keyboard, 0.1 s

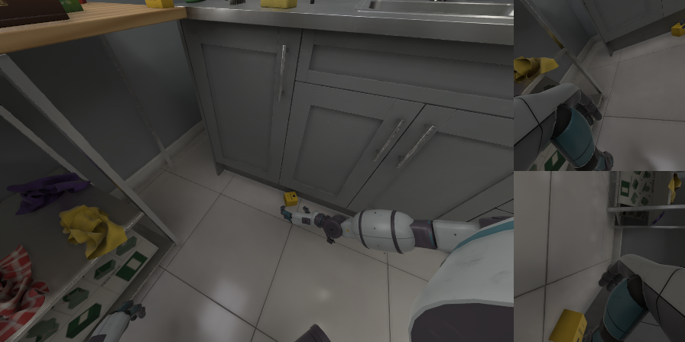R 208 846 472, -7 57 82, -100 0 -9, 96, tips 21 -1 153, 29 116 154, 5 116 154. L -355 683 -21, -1 100 -1, 20 -1 -98, 66, tips 22 -15 153, 30 -101 155, 5 -101 154. Base. Head -32 48. Camera 964, 0 74 67, 100 0 0

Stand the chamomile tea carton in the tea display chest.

R> d3 f12 w14
